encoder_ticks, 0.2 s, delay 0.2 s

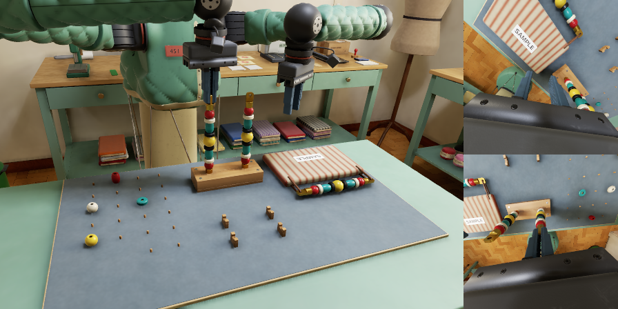R joints 106 42 -92 109 -76 94 -113, 720 -129 246, 0 0 -100, 0 -100 0, 4. L joints 100 39 -90 109 -81 93 -82, 725 102 194, 0 0 -100, 48 -88 0, 34. Torso joints 567. Camera 1409 -410 500, -79 39 -48, 43 90 4
3254,2521,1003,3283,1180,3121,765,4,3187,2495,1022,3284,1124,3109,1116,34,567

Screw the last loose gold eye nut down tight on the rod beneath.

3290,2520,958,3284,1199,3093,1350,4,3187,2495,1022,3284,1124,3109,1116,34,566
